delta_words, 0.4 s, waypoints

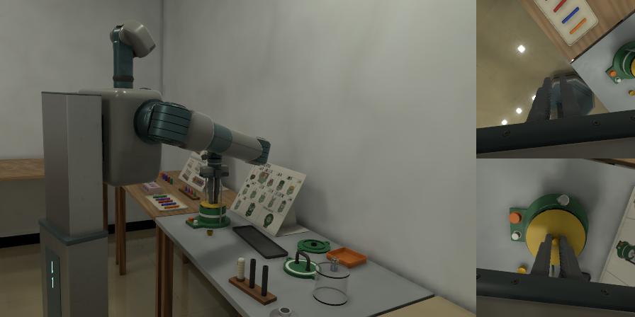R -95 483 1693, 0 100 1, 87 0 49, 15. L -433 271 1781, 0 100 0, 100 0 -6, 16. Base. Camera 1348, 1 16 99, 100 -4 0

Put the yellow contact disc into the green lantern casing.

R right 1 down 11 near 1 close 15 L tipaway 0 B500500500
